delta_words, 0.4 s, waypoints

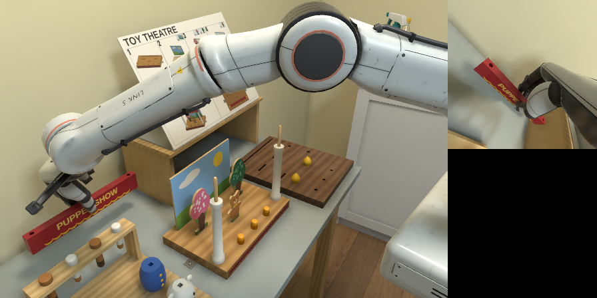R -342 525 655, 15 94 31, -82 -6 57, 14, tips 21 49 176, 34 83 178, 9 84 178, -14 58 83, -30 58 75. Base. Camera 610, -1 50 86, 100 2 0

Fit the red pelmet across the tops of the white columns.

R right 26 up 89 near 1 tipaway 0 close 14t503529489i497483494m499486494r499502497l500502497
